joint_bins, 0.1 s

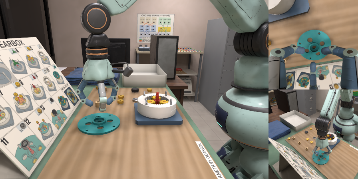R joints -27 36 88 -5 50 -30, 481 253 66, -1 0 -100, 51 86 0, 48, tips 0 -33 134, 28 16 133, -27 16 132. Torso joints 270. Base. Camera 286 726 288, 18 -93 -31, -98 -19 1

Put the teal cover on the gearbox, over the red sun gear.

128 132 127 128 125 128 87 128 128 128 128 128 128 128 128 128 128 128 128 128
